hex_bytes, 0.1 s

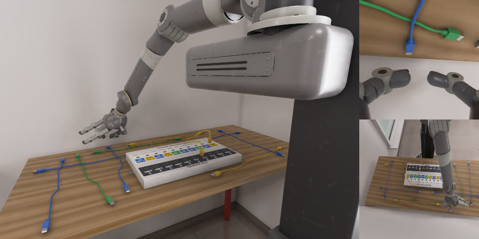R -391 334 1017, -53 78 31, -68 -18 -71, 22, tips 0 -24 158, 30 125 157, 0 22 160, -30 125 157. Base. Camera 404, 0 23 97, 100 1 0

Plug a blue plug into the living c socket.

82D7E984880F8347A8D9C800800800800800800800800800800800800800800800
